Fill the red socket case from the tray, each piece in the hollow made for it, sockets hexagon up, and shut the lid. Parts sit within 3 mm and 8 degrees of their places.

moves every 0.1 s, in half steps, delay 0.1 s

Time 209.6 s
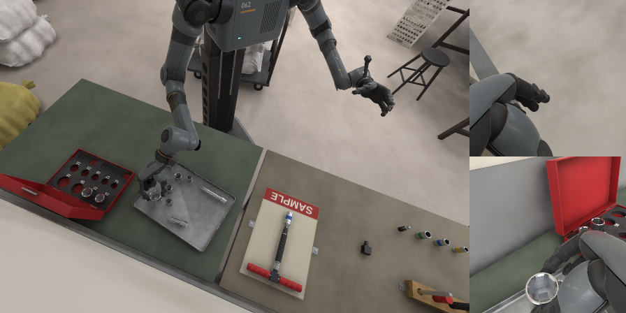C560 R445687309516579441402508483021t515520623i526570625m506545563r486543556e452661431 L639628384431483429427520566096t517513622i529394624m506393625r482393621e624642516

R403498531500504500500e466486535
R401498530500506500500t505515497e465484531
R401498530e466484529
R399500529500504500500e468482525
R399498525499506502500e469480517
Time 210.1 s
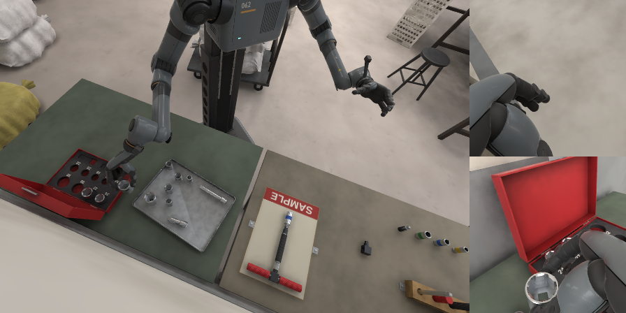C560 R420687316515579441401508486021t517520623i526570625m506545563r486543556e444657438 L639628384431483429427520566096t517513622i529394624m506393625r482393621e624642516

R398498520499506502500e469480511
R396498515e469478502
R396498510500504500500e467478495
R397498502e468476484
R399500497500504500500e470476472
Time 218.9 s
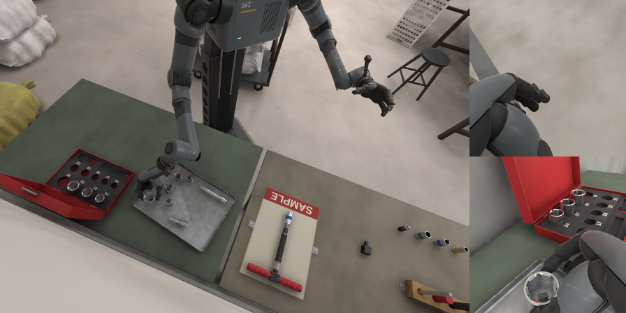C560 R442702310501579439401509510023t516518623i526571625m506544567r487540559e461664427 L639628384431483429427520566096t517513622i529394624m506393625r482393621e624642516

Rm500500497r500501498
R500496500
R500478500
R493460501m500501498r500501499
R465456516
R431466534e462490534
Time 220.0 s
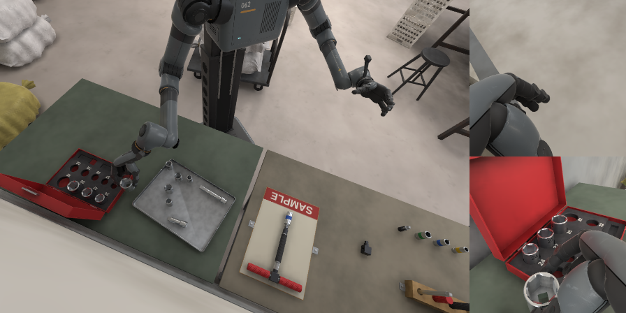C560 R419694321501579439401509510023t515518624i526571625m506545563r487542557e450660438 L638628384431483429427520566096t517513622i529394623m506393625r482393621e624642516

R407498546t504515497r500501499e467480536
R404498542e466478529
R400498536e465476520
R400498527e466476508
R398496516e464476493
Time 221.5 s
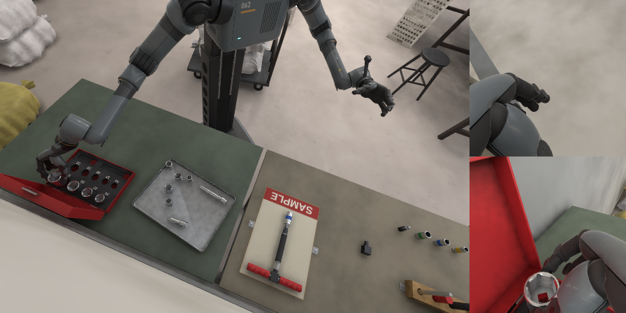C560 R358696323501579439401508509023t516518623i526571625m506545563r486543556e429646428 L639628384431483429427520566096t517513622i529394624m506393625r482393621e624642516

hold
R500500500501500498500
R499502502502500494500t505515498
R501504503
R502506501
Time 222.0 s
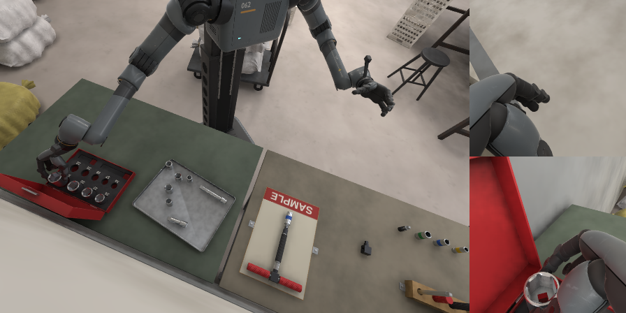C560 R357697324503580440401511509024t517518623i526571625m506545563r486543556e429646427 L639628384431483429427520566096t517513622i529394624m506393625r482393621e624642516

R502510501
R499510502
R499508502
R502510501
R503510499t502515497
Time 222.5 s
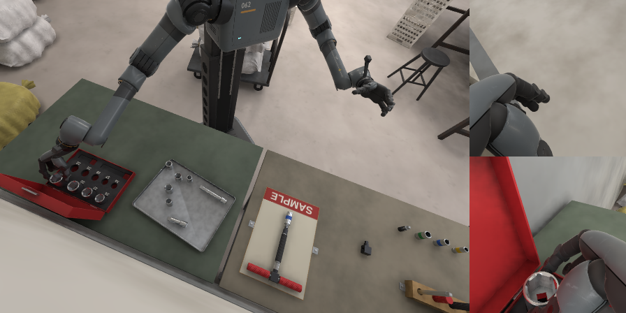C560 R357699324503580440401511509024t518518624i526571625m506545563r486543556e430646426 L639628384431483429427520566096t517513622i529394624m506393625r482393621e624642516

R502508501
R502504501
hold
hold
R500502500t502511498i499489497
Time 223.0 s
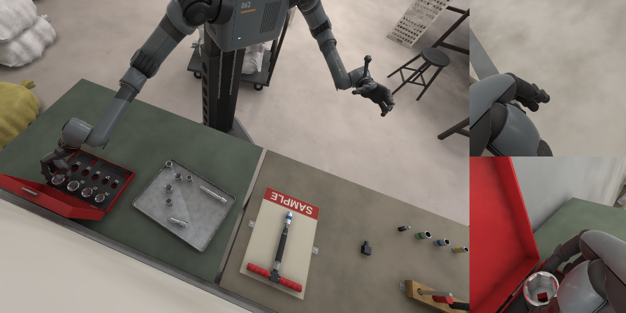C560 R358701324503580440401511510024t517518623i526571625m506545563r486543556e430647425 L639628384431483429427520566096t517513622i529394623m506393625r482393621e624642516

R500504500t501504500i500496500
Rt500499500i500501500
Ri500502500
Rt500499500i500502500
Rt500498500i500502500
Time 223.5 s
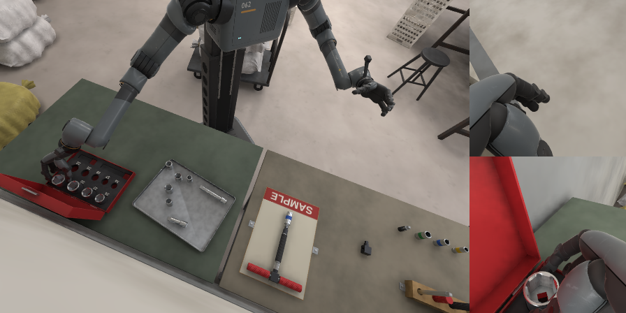C560 R358702323503580440401510509027t517516624i526573625m506545563r486543556e431647425 L639628384431483429427520566096t517513622i529394624m506393625r482393621e624642516

Rt501495500i501505500m500500502r500499502
Rt500496500m500499505r500499505
Rt500502500i500500499m500499509r500497509
R500484500i500497500m500499509r500498509e490492509
R502460501t500509499i499493499m500500505r500499504
R528454505t500502500i500500501m500500503r500500502
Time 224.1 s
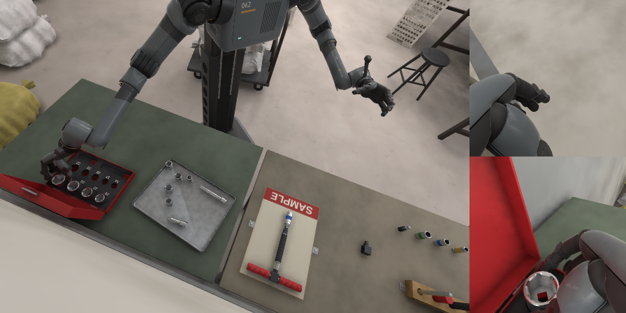C560 R358700323503580440401511510028t517515624i526575625m506544573r487540566e429646427 L639628384431483429427520566096t517513622i529394623m506393625r482393621e624642516

R567462515t500506499i500495499m500501500r500501500
R595476522t500499500i500501500m500500501r500500501
R605490524500502500500i500501500e531526556
R609498524e533524551
R609502524502500501500e537524546
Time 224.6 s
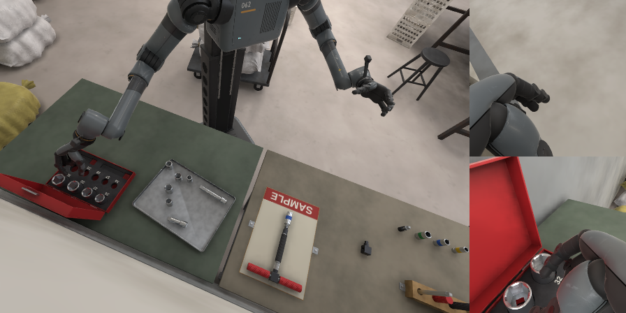C560 R379692329502580440401510511024t517519623i526574625m506544575r487540567e435651442 L639628384431483429427520566096t517513622i529394624m506393625r482393621e624642516

R609502524502500501500e540522539
R609500524e542520535
R610500522501502498500e541518530
R607500523503502499500e543518527
R607500523e544516525
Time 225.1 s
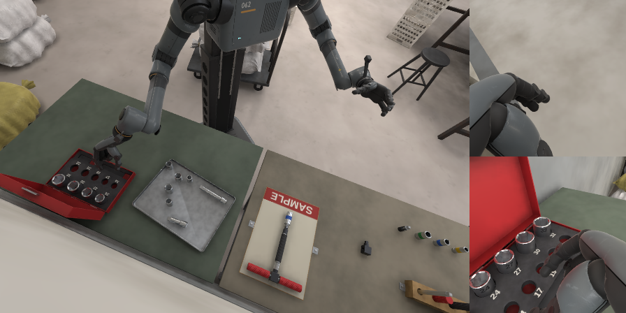C560 R406693335501581441401510512024t517518623i526574625m506544575r487540567e445656450 L639628384431483429427520566096t517513622i529394623m506393625r482393621e624642516

R609502524e525506523
R609502524502502501500e511500520
R609500524e500496511
R605502523e502498505
R599506522e510504502
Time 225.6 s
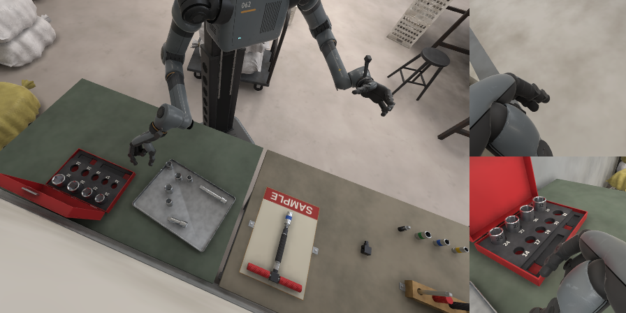C560 R436693342499582442401509514024t517518623i526574625m506544575r487540567e450657456 L639628384431483429427520566096t517513622i529394624m506393625r482393621e624642516

R581512519501500498500e510506498
R556516512e499502493
R532516507e492498492
hold
hold
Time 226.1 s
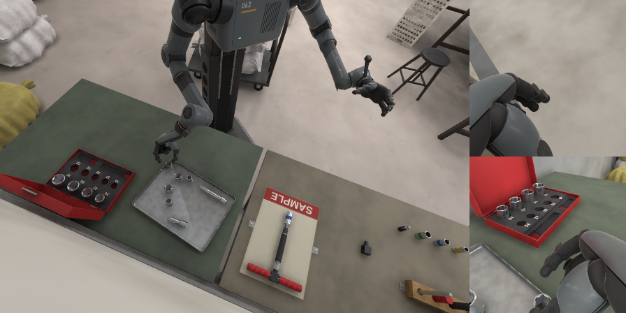C560 R454696347499582442401509514024t517518623i526574625m506544575r487540567e451658455 L639628384431483429427520566096t517513622i529394624m506393625r482393621e624642516

hold
R500502500
R502514501t500504500i500496500
R502528501
R500534500t500504500i500496500
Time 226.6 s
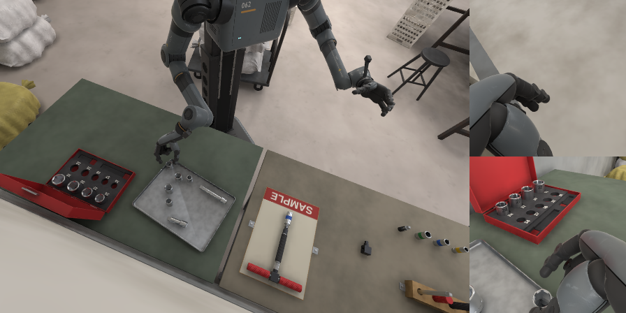C560 R455699347499582443401509514020t517521623i526571625m506544575r487540567e452658455 L639628384431483429427520566096t517513622i529394623m506393625r482393621e624642516

R500532500t500503500i500496500
R500518500t500503500i500496500
Rt500503500i500496500
R499500502t500503500i500496500
Rt500503500i500496500
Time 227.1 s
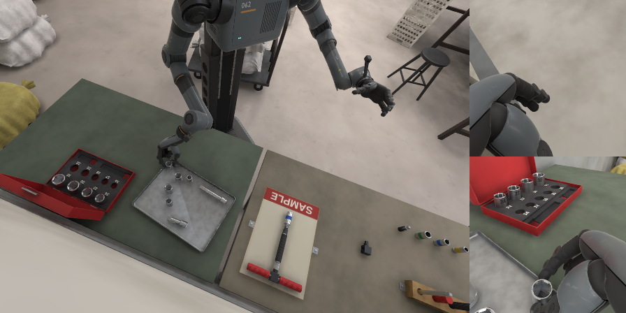C560 R454704346499582443401509514014t517524623i525566625m506544575r487540567e452658455 L639628384431483429427520566096t517513622i529394623m506393625r482393621e624642516

R500500500t500503500i500495500
Rt500501500i500498500
Rt500504499i499495498m500500498r500500499
Rt501509498i500492497m500500497r500500497
Rt501510498i499491497m500500497
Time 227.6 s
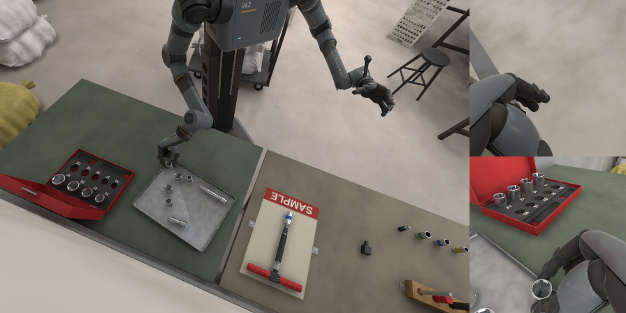C560 R454704347499582443401509514012t517525623i525563625m506544574r487540566e452658455 L639628384431483429427520566096t517513622i529394623m506393625r482393621e624642516

Rt501510498i499491497m500500497r500500497
Rm500500497r500500497
Rm500500497r500500497
Rm500500497r500500497
hold
Rt502510498m500500497r500501497
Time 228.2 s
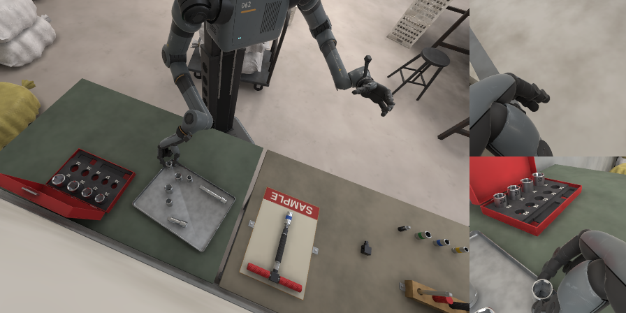C560 R454704347500582443401509514011t516526623i525563624m506544568r487540560e452658455 L639628384431483429427520566096t517513622i529394623m506393625r482393621e624642516

R500498500
R500478500m500500497r500501498
R492458499e490496498
R463458491500504500500e481494494
R429470483500508500500m500501499r500501499e479494489
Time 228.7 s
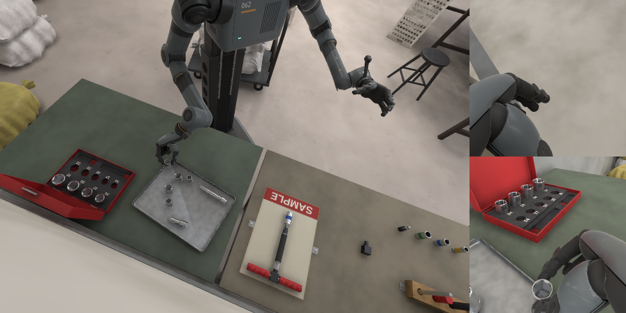C560 R453698346499582443401509514011t516526623i525563624m506544564r487541557e451658455 L639628384431483429427520566096t517513622i529394624m506393625r482393621e624642516

R407484478500512500500e480494485
R398494474500514500500e480494481
R398498474500516500500e480496474
R399498477500518500500e480498470
R399498477499518502500e482496466
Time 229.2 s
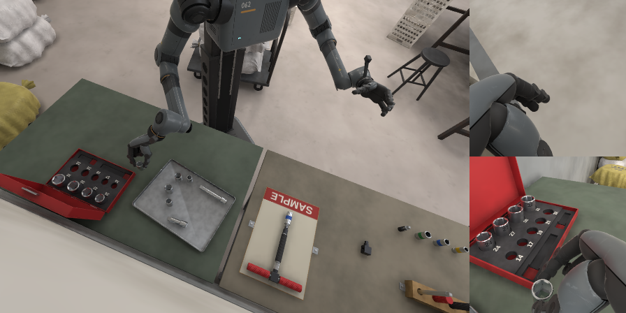C560 R424695339492582443405510528011t516526623i525563624m506545564r486542556e444656449 L639628384431483429427520566096t517513622i529394624m506393625r482393621e624642516

R398496474499518502500e481494462
R400498475500516500500e480494459
R400500475500516500500e479492457
R405500478499514502500e481490457
R415502480499512502500e483490458
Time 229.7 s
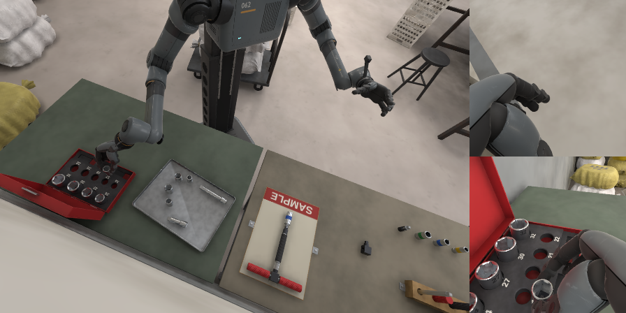C560 R398694333484582445410510542011t516526623i525563624m506545564r486542556e440655440 L639628384431483429427520566096t517513622i529394623m506393625r482393621e624642516

R436510486500510500500e488492467
R460516492
R482510497
R496502500
hold
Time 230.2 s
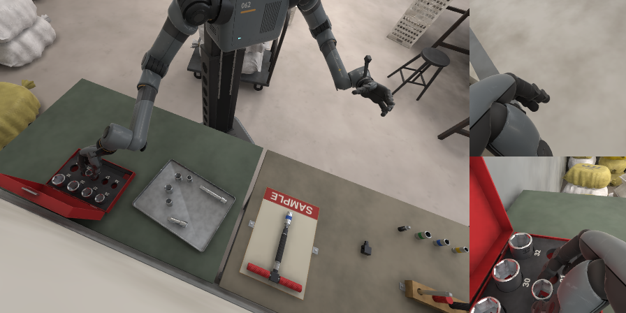C560 R385697330481582446412510547011t516526623i525563624m506545564r486542556e437653432 L639628384431483429427520566096t517513622i529394624m506393625r482393621e624642516

hold
hold
R500504500499500497500
R499506502497500497500
R499508502497500497500
R499508502t503510498
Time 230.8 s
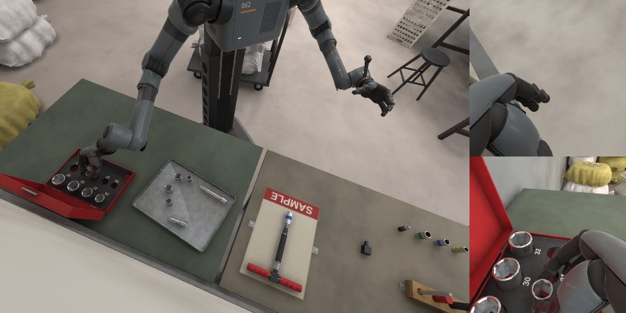C560 R385698330482581445412512546011t516526623i525563624m506545564r486542556e438653433 L639628384431483429427520566096t517513622i529394623m506393625r482393621e624642516

R500508500
R500508500
R500508500
R502508501
R502508501
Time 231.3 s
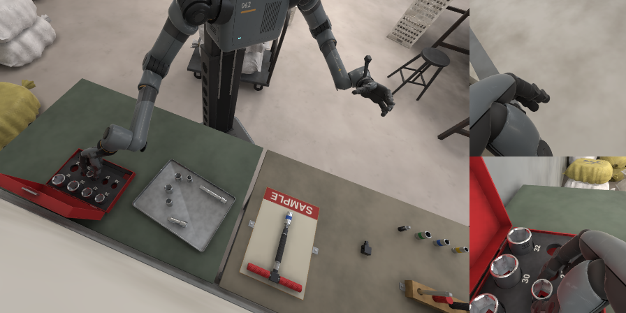C560 R385700330482581444412513546011t517526623i525563624m506545564r486542556e438654432 L639628384431483429427520566096t517513622i529394624m506393625r482393621e624642516

R500508500
R500510500
R502508501
R502504501
R500500500
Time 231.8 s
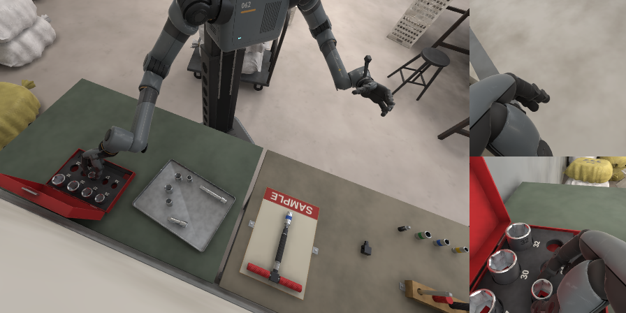C560 R385703330482581444412513546011t517526623i525563624m506545564r486542556e439654432 L639628384431483429427520566096t517513622i529394623m506393625r482393621e624642516

hold
hold
R500502500t501505499i499495499
Rt499500500i500499500
R502502501t500499500i500501500
Rt500498500i500502500
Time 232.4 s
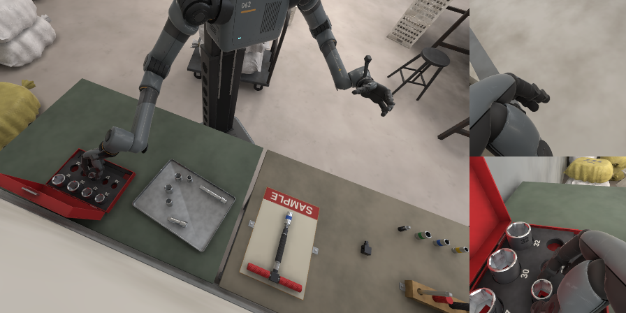C560 R385703330482581444412513546013t516525623i525564625m506545564r486542556e439654432 L639628384431483429427520566096t517513622i529394623m506393625r482393621e624642516

Ri500502500
Rt500497500i500502500
Rt500498500i500502500
Rt500501500i500501500m500499505r500499504
R500484500t500496500i500506500m500498507r500499505
R502462501t500494500i501508500m500499507r500500506
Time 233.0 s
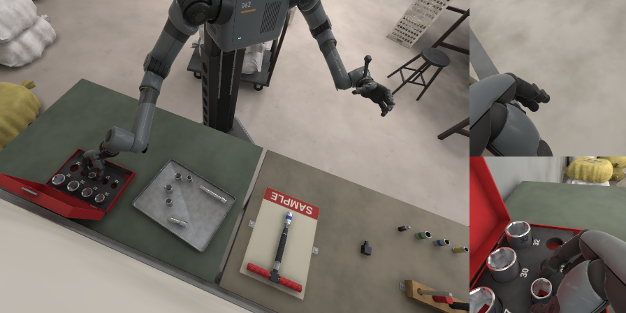C560 R385703330482581444412513546016t517523623i525567625m506544566r487542559e439654432 L639628384431483429427520566096t517513622i529394623m506393625r482393621e624642516

R523454501500494500500m500500506r500499506
R558458502500486500500m500501504e496498531
R585472505499478502500r500499503e501500539
R598486504499470502500m500500502e506502542
R601496503502466501500m500500501r500500501e506502542
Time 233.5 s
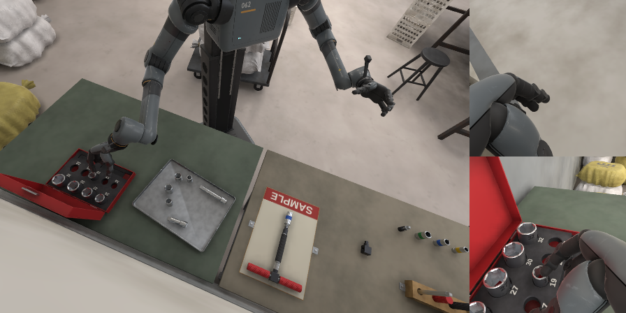C560 R400693331489581442407512535026t517517623i526575625m506544574r487540566e438654438 L639628384431483429427520566096t517513622i529394624m506393625r482393621e624642516

R599500502502464501500e504498536
R594502503500466500500e501496533
R592500504500466500500e498494530
R592500504500464500500e497494527
R592500502499464502500e498494521
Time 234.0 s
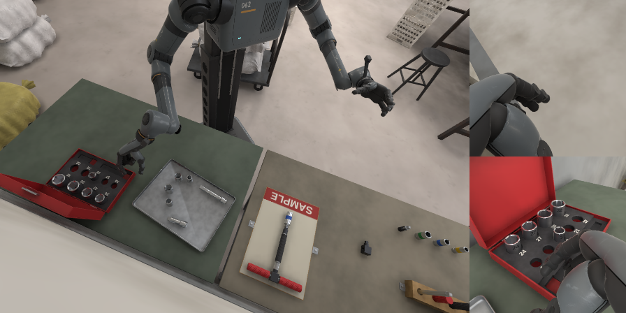C560 R430693332509582443401510499026t517517623i526575625m506544575r487540567e439653449 L639628384431483429427520566096t517513622i529394624m506393625r482393621e624642516

R597500502499464502500e496494516
R599500502500464500500e496496509
R596502504500468500500e498498504
R592504504500472500500e501500498
R575510501500478500500
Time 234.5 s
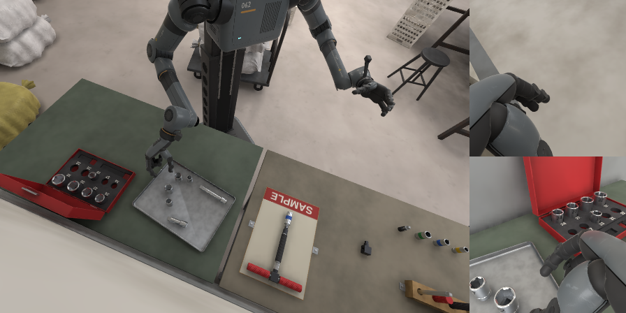C560 R455693333523582447405508471026t517517623i526575625m506544575r487540567e439652451 L639628384431483429427520566096t517513622i529394624m506393625r482393621e624642516

R549516501500486500500
R526514500
R509506499499498497500
hold
R499500502500500500500
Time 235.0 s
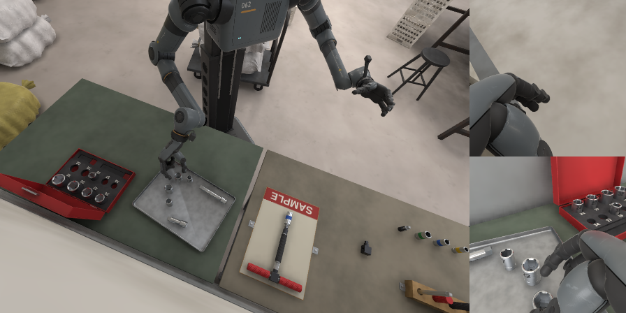C560 R465696333528581449408509462026t517517623i526575625m506544575r487540567e440653451 L639628384431483429427520566096t517513622i529394623m506393625r482393621e624642516

hold
Rt500501500
R500508500t500505500i499495500
R501522503
R503530503t500505500i499495500
